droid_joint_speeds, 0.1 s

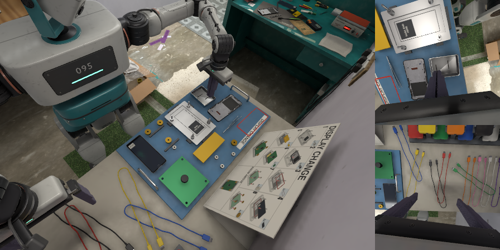R joints 110 46 -86 94 106 -107 51, 460 -241 1059, 0 0 -100, 0 -100 0, 128. L joints 87 94 -82 124 92 -93 -60, 321 421 915, 2 0 -100, -100 -1 -2, 2. Torso joints 324. Base. Camera 661 -81 1598, -35 39 -85, 65 76 8

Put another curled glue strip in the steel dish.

[0.06, -0.03, 0.02, -0.06, 0.04, -0.06, -0.01, 0.00, 0.17, 0.21, -0.26, 0.17, -0.05, 0.08, -0.04, 1.00, -0.032, 0.000, 0.000, 0.00]
